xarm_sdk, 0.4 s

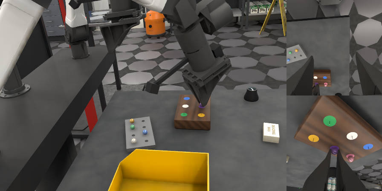R 501 -75 43, 36 22 -91, -46 89 3, 11. L 269 44 167, 7 -4 -100, 5 100 -3, 75. Camera 452 -651 363, -15 88 -45, 99 11 -10
right.set_servo_cartesian([500.6, -75.1, 43.2, 177.9, 25.1, -153.4])
right.set_gripper_position(124)
left.set_servo_cartesian([269.3, 43.7, 167.0, -178.0, 3.8, 177.4])
left.set_gripper_position(850)

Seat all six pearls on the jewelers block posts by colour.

right.set_gripper_position(247)
left.set_servo_cartesian([269.4, 43.7, 167.0, -178.0, 3.8, 177.4])
